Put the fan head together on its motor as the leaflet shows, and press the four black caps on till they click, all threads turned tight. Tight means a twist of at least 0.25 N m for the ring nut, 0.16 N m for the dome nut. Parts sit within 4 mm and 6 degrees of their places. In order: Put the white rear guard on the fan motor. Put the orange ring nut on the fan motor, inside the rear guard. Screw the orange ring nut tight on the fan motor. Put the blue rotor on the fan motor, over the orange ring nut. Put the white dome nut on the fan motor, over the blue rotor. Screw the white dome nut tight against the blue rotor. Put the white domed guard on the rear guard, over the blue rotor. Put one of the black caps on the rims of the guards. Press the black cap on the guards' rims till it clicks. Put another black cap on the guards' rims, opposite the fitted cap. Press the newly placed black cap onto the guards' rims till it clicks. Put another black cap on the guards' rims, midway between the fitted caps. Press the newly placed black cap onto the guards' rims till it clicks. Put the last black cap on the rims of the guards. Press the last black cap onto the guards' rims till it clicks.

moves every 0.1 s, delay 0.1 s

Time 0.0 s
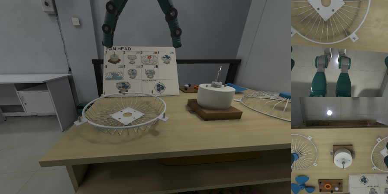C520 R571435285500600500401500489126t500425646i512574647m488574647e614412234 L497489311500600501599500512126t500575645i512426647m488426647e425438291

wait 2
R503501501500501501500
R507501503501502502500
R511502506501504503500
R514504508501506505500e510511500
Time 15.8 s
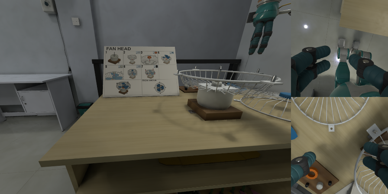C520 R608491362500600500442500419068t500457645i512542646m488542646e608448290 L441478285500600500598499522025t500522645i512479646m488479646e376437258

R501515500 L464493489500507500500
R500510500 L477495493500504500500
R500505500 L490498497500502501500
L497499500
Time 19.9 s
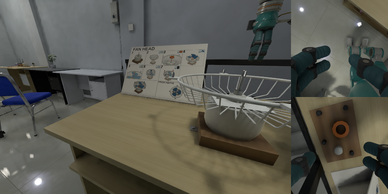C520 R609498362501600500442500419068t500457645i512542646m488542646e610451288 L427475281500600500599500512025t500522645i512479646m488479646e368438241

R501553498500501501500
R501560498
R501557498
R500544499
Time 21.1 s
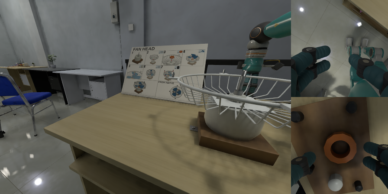C520 R609535361500600500445500417068t500457645i512542646m488542646e613465288 L427475281500600500599500512025t500522645i512479646m488479646e368438241

R500515500
R500510500
hold
hold
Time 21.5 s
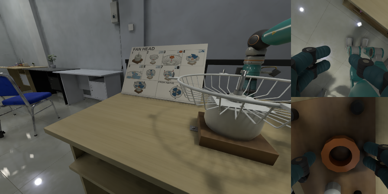C520 R609541361500600501448500414068t500457645i512542646m488542646e613467288 L427475281500600500599500512025t500522645i512479646m488479646e368438241

Rt500504500i500496500m500496500
Rt500505500i500495500m500495500
Rt500505500i500495500m500495500
Rt500505500i500495500m500495500
Rt500505500i500495500m500495500
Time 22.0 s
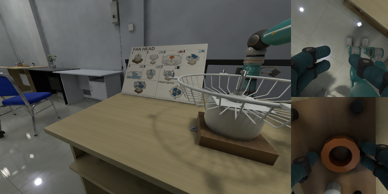C520 R609541361500600501448500414060t500461645i512538646m488538646e613467288 L427475281500600500599500512025t500522645i512479646m488479646e368438241

Rt500505500i500495500m500495500
Rt500505500i500495500m500495500
Rt500505500i500495500m500495500
Rt500501500i500499500m500499500
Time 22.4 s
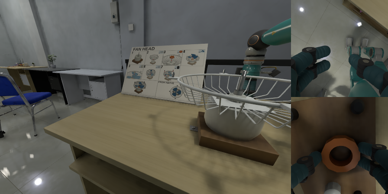C520 R609541361500600501448500414049t500466646i512532647m488532647e613467288 L427475281500600500599500512025t500522645i512479646m488479646e368438241

Rt500509498i500494499m500494499
Rt500517495i500488497m500488497
Rt500523493i500483496m500483496
hold
Rt500522494i500482496m500482496
hold
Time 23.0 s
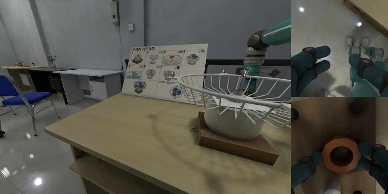C520 R609541361500600501448500414046t500469645i512532646m488532646e613467288 L427475281500600500599500512025t500522645i512479646m488479646e368438241

hold
R500492500
R499482500500496500500
R498472498500480500500
R495469495499462500500
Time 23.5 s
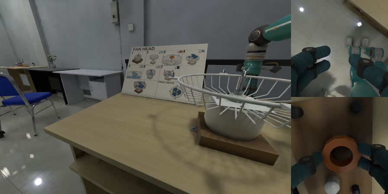C520 R608536361500600501454501411046t500469645i512532646m488532646e613466287 L427475281500600500599500512025t500522645i512479646m488479646e368438241

R490467491499451500500
R487469487500447500500e509483489
R483470484500445501500e509481488
R481473482499445501500
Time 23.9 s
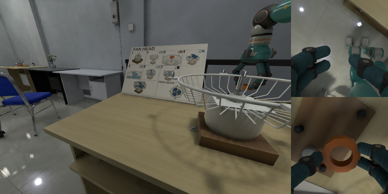C520 R604522356500600500524500403046t500469645i512532646m488532646e616459284 L427475281500600500599500512025t500522645i512479646m488479646e368439241

R479476481499445500500
R479478480500445500500
R478479479500446501500
R477480479499446501500
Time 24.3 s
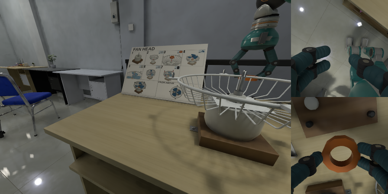C520 R595512348500600500588500452046t500469645i512532646m488532646e620454279 L427475280500600500599500512025t500522645i512479646m488479646e368439241

R477481479499446500500
R476482478499445500500
R476482477499445501500
R475483477499445501500e502492494
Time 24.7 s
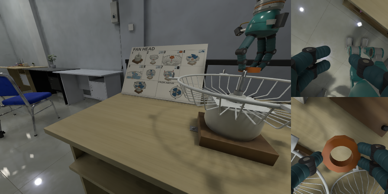C520 R584504338501600500595499531046t500469645i512531646m488532646e622451275 L427475280500600500599500512025t500522645i512479646m488479646e368439241

R475485477500445501500e501491495
R475486476500446500500
R475487476499446500500
R474488476499445500500
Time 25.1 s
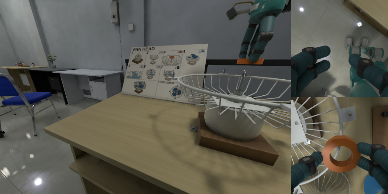C520 R574497328501600501542499591046t500469645i512531646m488532646e622448273 L427475281500600500599500512025t500522645i512479646m488479646e368438241

R473490476499445501500
R474491475499445501500
R474495476499447500500e496497505
R477499478500452500500
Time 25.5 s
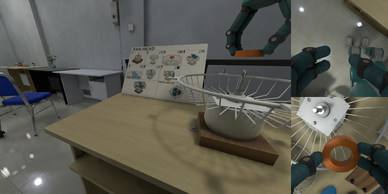C520 R562493317500600500463500593046t500469645i512531646m488532646e621448274 L427475281500600500599500512025t500522645i512479646m488479646e368438241

R483503484500463500500
R491506492499477501500
R496505497499489501500
hold
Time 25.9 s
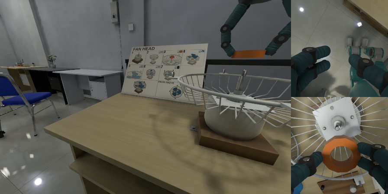C520 R556494312500600500424500566046t500469645i512531646m488532646e620447276 L427474281500600500599500512025t500522645i512479646m488479646e368438241

hold
hold
R499501498500497500500
R497502494500493500500
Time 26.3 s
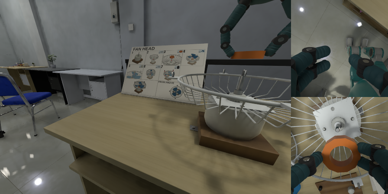C520 R556494312500600500423500564046t500469645i512531646m488532646e620448276 L427474281500600500599500512025t500522645i512479646m488479646e368438241

R493504489500489500500
R491507487500486500500
R492514489500487500500
R495520492500491500500
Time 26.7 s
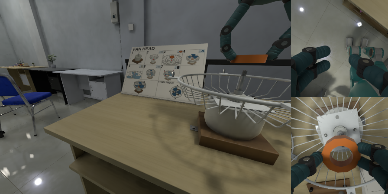C520 R553497307500600500413500550046t500469645i512531646m488532646e620448277 L427474281500600500599500512025t500522645i512479646m488479646e368438241

R498526496
R499529499
R500527499
R500522499
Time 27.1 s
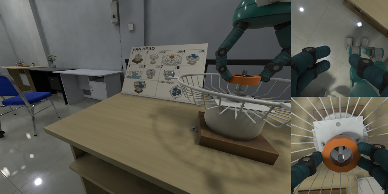C520 R552508306500600500411500545046t500469645i512531646m488532646e620452277 L427474281500600500599500512025t500522645i512479646m488479646e368438241

R500517500
R500513500
R500509500e499498500
R500506500e500499500
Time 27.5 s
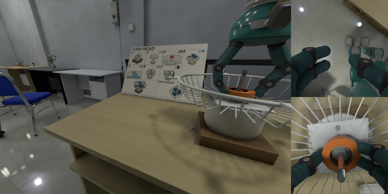C520 R552515305500600500411500545046t500469645i512531646m488532646e621455278 L427474281500600500599500512025t500522645i512479646m488479646e368438241

hold
hold
hold
R500501500500523500500
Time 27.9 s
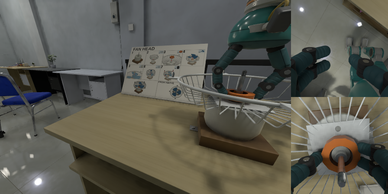C520 R552516305500600500411500545046t500468645i512531646m488531646e621454278 L427475281500600500599500512025t500522645i512479646m488479646e368438241

R500501500500547500500
R500501500500558500500
R499501500500559500500e498497501
R499501500500558500500
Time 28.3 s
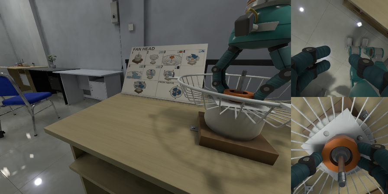C520 R552516305500600500456500590046t500468645i512531646m488531646e621455278 L427474281500600500599500512025t500522645i512479646m488479646e368438241

R499501500499558500500
R499501500499557500500
R499501500500557499500
R499501501500558499500e498498502
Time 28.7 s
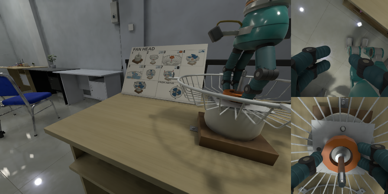C520 R551516305500600500539500592046t500468645i512531646m488531646e620454278 L427475281500600500599500512025t500522645i512479646m488479646e368439241

R499500501500557500500
R499500501500557500500
R500500501500558500500
R500500501500558500500e499497500
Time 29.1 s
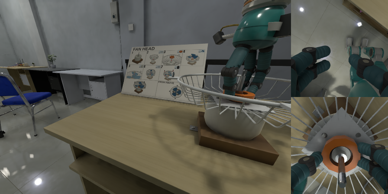C520 R551516306500600500595500532046t500468645i512531646m488531646e620454279 L427474281500600500599500512025t500522645i512479646m488479646e368438241

R500500501500557500500
R500500501500557500500
R500500502500557500500
R500500501500557500500e500496499
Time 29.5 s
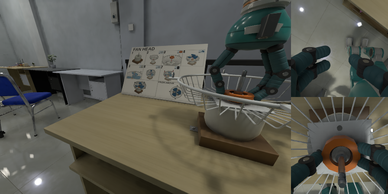C520 R551516306500600500586500450046t500468645i512531646m488531646e620453279 L427475280500600500599500512025t500522645i512479646m488479646e368439241

R501500501500557500500
R501500501500557500500
R501500501500557500500
R501500501500558500500
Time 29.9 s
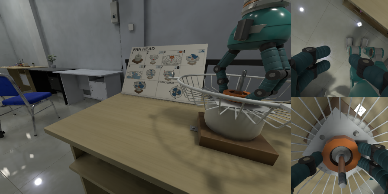C520 R551516306500600500520500402046t500469645i512531646m488532646e620452278 L427475280500600500599500512025t500522645i512479646m488479646e368439241

R501500501500557500500
R501500500500557499500e500495499
R501500500500557499500
R501500500500557500500
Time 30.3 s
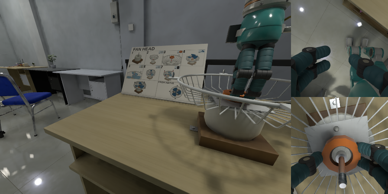C520 R552516306500600500439500420046t500469645i512531646m488532647e620452278 L427475281500600500599500512025t500522645i512479646m488479646e368438241

R501500500501557500500
R501500499501557499500
R500500500500553500500
R500500500500534500500
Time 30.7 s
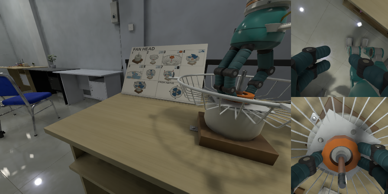C520 R552516306500600500400500492046t500469645i512531646m488532646e620451277 L427475281500600500599500512025t500522645i512479646m488479646e368438241

R501499500500513500500
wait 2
Rt500511497i500491498m500491498
R500500501t500499500i500499500m500499500
Rt500498500i500501500m500501500
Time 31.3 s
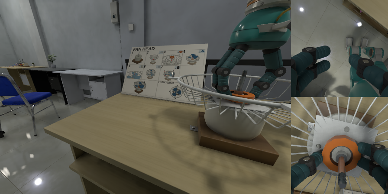C520 R552516306500600500401500512048t500468645i512532647m488532647e621451277 L427475281500600500599500512025t500522645i512479646m488479646e368438241

Rt500498500i500503500m500503500
Rt500497500i500504500m500504500
Rt500497500i500504500m500504500
Rm500502500
Rt500498500i500501500m500501500
R500500500500488500500
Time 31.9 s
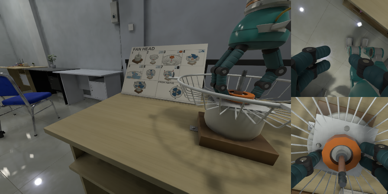C520 R552516306500600500401500512056t500464645i512537647m488537647e620451277 L427475281500600500599500512025t500522645i512479646m488479646e368438241

R500500500500465500500e499497500
R500500501500449500500t500499500
R499499501500443500500
R499500501500443500500
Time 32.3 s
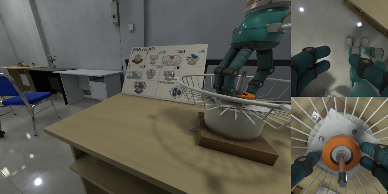C520 R552516306500600500405500468057t500463645i512537647m488537647e620451277 L427475280500600500599500512025t500522645i512479646m488479646e368439241

R499500501500443500500
R499500501500443500500e499499501
R499500500500443500500
R499500500500443500500
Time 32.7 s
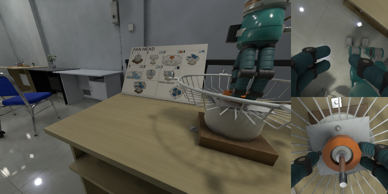C520 R551516306500600500461500408058t500462645i512537647m488537647e620452278 L427475280500600500599500512025t500522645i512479646m488479646e368439241

R499500500500443500500
R499500500500443500500
R499500499500443500500
R499500499500443500500e500499500
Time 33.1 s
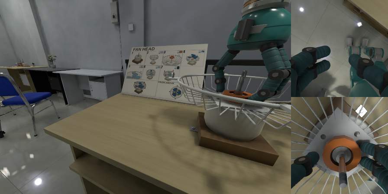C520 R551516306500600500543500410058t500462645i512537647m488537647e620453278 L427475280500600500599500512025t500522645i512479646m488479646e368439241

R499500499500443500500
R499500499500442500500
R499500498500442500500
R500500498500442500500e499499500
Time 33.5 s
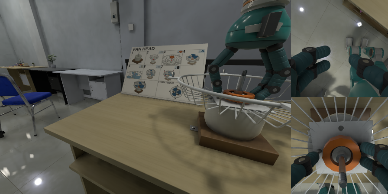C520 R551516306500600500596500473058t500462645i512537647m488537647e620453279 L427474281500600500599500512025t500522645i512479646m488479646e368438241

R501500499500443500500
R501500499500443500500
R501500499499443500500
R501500499499443500500
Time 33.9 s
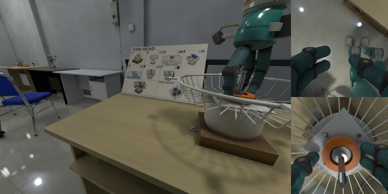C520 R551516305500600500583500555058t500462645i512537647m488537647e620454278 L427475281500600500599500512025t500522645i512479646m488479646e368438241

R501500500500444501500e501500498
R501500500500443501500
R502500500500443500500
R502501500500443500500e501498498
